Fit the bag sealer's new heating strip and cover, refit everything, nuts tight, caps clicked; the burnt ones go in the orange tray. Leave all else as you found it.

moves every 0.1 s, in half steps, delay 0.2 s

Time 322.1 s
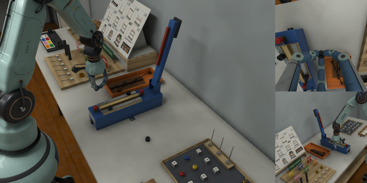C539 R452685490500600500496500600014t500485646i514508646m488507646e425554442

R515486474500392500500i488492493m511493494
R516492472500392500500
R518496471500392500500
R518500471498390499500
R520502468498392499500
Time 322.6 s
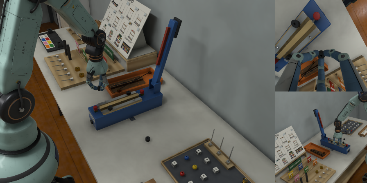C539 R456682483500600500413500550014t500485646i514508646m488507646e424552437

R519504465500394500500
R519508465500396500500
R519512469498406499500
R513518477498432499500
R507522490500460500500
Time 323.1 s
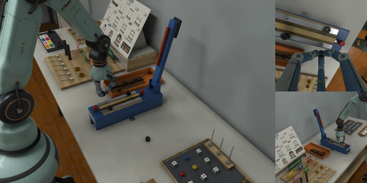C539 R461683474500600500410500457014t500485646i514508646m488507646e425552434

R502524497501480498500
R501522498
R500522500500498500500
R500520500
R500512500
